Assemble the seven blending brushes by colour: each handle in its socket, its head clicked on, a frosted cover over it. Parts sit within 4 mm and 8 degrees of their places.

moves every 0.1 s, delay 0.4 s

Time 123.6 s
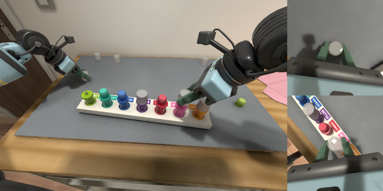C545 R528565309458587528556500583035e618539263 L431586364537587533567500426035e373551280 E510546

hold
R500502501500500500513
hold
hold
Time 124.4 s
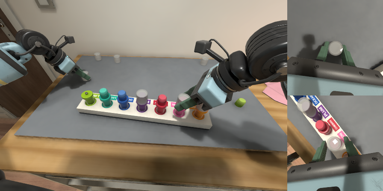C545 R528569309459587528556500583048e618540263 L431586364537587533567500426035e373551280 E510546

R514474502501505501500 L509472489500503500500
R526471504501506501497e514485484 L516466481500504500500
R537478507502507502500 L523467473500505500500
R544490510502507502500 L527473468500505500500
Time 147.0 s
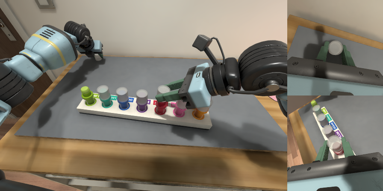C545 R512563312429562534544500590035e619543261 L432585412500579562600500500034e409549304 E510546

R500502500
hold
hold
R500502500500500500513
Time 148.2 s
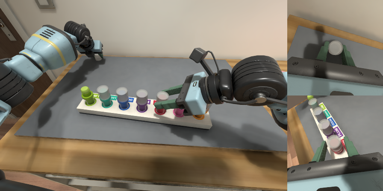C545 R512567311429562534544500590048e620545261 L432585411501579562600500499034e409549304 E510546

R539481488496508496500e520483473 L505480450500517500500
R544487488496509495540e521486469 L507483447499517500500
R545491488496509495540e520490467 L507486446499518500500
R546492488495509495540 L507486445499518500500
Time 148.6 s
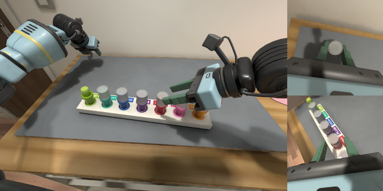C545 R521559309435566538552502585048e624539256 L434575400511578561598500482034e395548298 E510546

R546494487495509495538 L506487444499518500500e468494471
R546495487496509495500 L506488444499519500500e471493471
R546495487496509495500 L506488444499519500500
R546495487495509495500 L507488444499518500500
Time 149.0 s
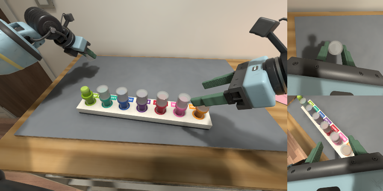C545 R538554304444572542562503578080e631535245 L436569380524578557592501461034e382547290 E510546

R546496487495509495500 L507489444499518500500
R546496487496509495500 L507490444499519500500
R546496487496510495500 L506490443499519500500
R545496488496509495500 L506491445499518500500
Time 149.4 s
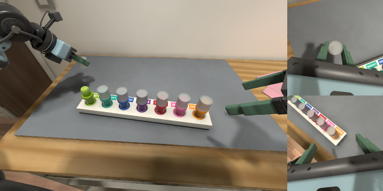C545 R560551298457579544574503568110e639534226 L440563353539579547576501435034e367544274 E510546

R541497489496508496500 L506493450499516500500
R533498491497507497500 L505497460499513499500
R522498494498505497500 L503500473499509499500
R512499497 L501502485500505500500
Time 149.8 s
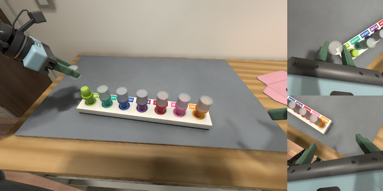C545 R580549292469584544583501556110e641535213 L442558329550579535556501417034e360542262 E510546

R505500499499501499500 L501502494500502500500
hold
hold
hold
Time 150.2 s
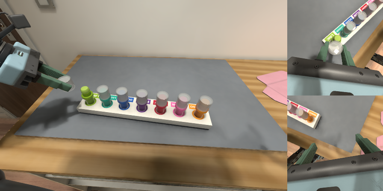C545 R591549289475586544586500550110e642535208 L444558316555579528544501410034e357541256 E510546

L507500504
L514501507
L519502509e509503521
L519502509500501500500e511500521
L514502507e509500516
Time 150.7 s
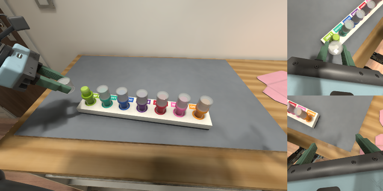C545 R591549289475587543587500550110e642535208 L444558316555579527544500410034e357541257 E510546

L508503504e505503509
Re500499499 L503507501e501503502
L501509500
L500512500
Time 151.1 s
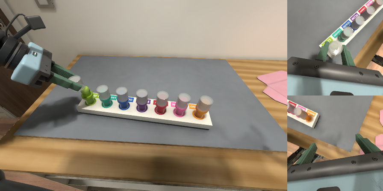C545 R591549289475587543587500550110e642535208 L451559319555579527543500410034e361542264 E510546

L500514500
L500513500
L500511500
L500508500
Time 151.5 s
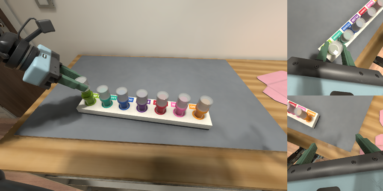C545 R591549289475587543587500550110e642535207 L453561320556579527543500410034e362543266 E510546

L500505500
L499503500
hold
hold
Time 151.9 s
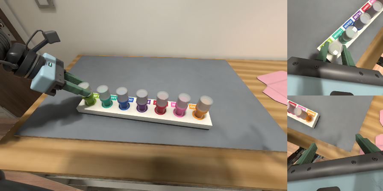C545 R591549289475587543587500550110e642535207 L453567320556579527543500410034e361544264 E510546

L500503500499500501514
hold
hold
hold
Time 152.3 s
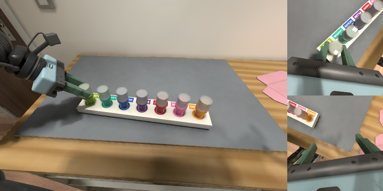C545 R591549289475587543587500550110e642535207 L453567320556578527543500410034e361544264 E510546

L498496500500498500500
L495489499500496501500
L486481499499494502500
L473474498497491503500
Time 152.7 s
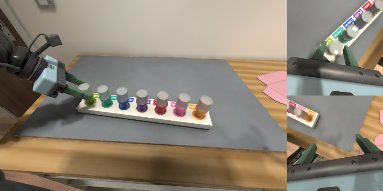C545 R591549289475587543587500550110e642535207 L453568320555579526543500410048e361544264 E510546

R500500500 L462473498497488504500
L456476499497487505500
L455480500497488504540
L459483500497489504540
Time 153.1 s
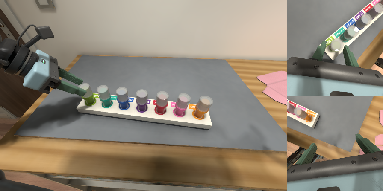C545 R591549289475587543587500550110e642535207 L447560319551581530551499414048e359542262 E510546

L467488500497491503540
L478492500498494502540
L488495500499497502540
L496498500500499501540
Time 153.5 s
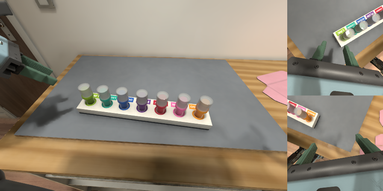C545 R591549289475587543587500550110e642535207 L428551319540585534566500425048e356538253 E510546

L500500500500500500540
L500501500500500500539
hold
hold
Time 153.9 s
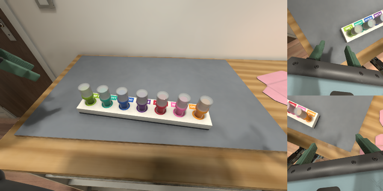C545 R591549289475587543587500550110e642535207 L422549319536587535570500429064e355538251 E510546

hold
hold
hold
hold
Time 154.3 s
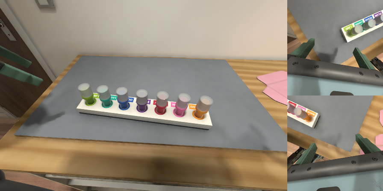C545 R591549289475587543587500550110e642535207 L422549319536587535570500429110e355538251 E510546

hold
hold
hold
hold
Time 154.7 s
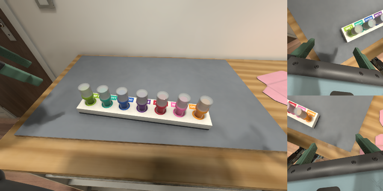C545 R591549289475587543587500550110e642535207 L422549319536587535570500429110e355538251 E510546

hold
hold
hold
hold
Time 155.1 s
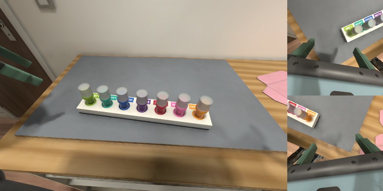C545 R591549289475587543587500550110e642535207 L422549319536587535570500429110e355538251 E510546

done
